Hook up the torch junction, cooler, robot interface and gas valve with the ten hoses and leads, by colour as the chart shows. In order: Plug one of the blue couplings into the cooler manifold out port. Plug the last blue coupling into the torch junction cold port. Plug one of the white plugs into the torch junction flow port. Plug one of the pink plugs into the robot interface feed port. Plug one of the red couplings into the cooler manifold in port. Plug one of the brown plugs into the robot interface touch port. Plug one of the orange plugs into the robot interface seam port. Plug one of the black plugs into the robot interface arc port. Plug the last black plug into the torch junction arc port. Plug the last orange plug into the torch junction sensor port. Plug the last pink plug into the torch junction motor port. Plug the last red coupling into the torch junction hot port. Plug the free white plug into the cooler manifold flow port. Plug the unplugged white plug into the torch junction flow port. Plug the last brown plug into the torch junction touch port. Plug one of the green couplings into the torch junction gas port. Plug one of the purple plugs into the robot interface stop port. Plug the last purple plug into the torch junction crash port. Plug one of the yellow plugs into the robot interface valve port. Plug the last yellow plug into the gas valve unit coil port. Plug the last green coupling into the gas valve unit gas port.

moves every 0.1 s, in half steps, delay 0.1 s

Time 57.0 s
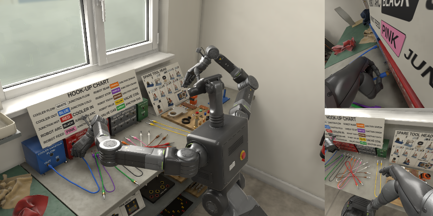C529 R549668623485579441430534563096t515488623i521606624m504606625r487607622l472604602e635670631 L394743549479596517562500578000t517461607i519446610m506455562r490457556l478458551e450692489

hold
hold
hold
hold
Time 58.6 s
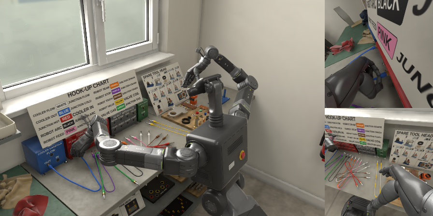C529 R548668624485579440430534563096t515488623i521606624m504606625r487607622l472604602e635671631 L392743551478596518562500578000t517461607i519446610m506455562r490457556l478458551e450692489

Lt503480486i505522483m500500499r500499499l500500499
Lt502484489i504518487
Lt502485490i503517488
Lt501490494i502511492m500501503r500501502l501501501
L500498498t500500497i500499496m500502508r500501503l501501503
Lt500507501i499491498m500501507r500502506l501502505
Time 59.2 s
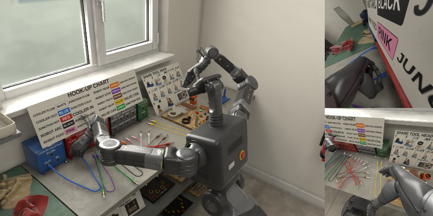C529 R548668623485579440430534563096t515488623i521606624m504606625r487607622l472604602e635671631 L392743551478596518562500578000t518462607i520446610m506455562r490457555l478458550e450692489

Lt499508500i497490499m500502508r500502509l501502508
Lt500508501i498491501m500500506
Lt500503499i499497500m500500505
L501490498m500499502
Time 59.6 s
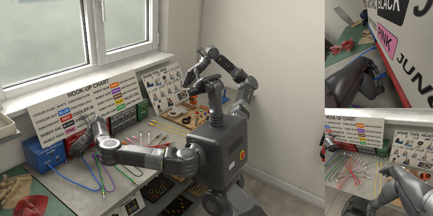C529 R549668623485579440430534563096t515488623i521606624m504606625r487607622l472604602e635671631 L392743551478596518562500578006t517468607i518438608m506457571r490459563l479461557e450692489

L503476495t500499500m500499501
L510456489500504500500
L519440485500508500500
L535424481500514500500
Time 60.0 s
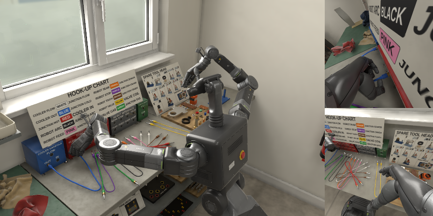C529 R549668623485579440430534563096t515488623i521606624m504606625r487607622l472604602e635671631 L392741550478596518562500578009t517470606i518436608m506457574r490460566l479461559e450690488

L552422484500520498500
L569432498500524498500
L582448517498526499500e502468483
L595470545497528497500
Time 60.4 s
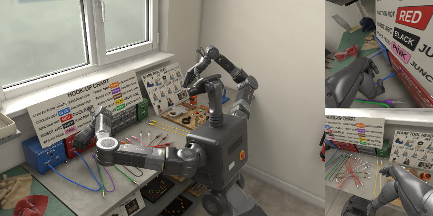C529 R549668623485579440430534563096t515488623i521606624m504606625r487607622l472604602e635671631 L400727548480596520570500571008t517470606i518436608m506456574r490460566l479461559e449683479

L602486566497528497500
L607498577497528497500
L608498581500528498500e512476559
L607498579500528498500e516468560
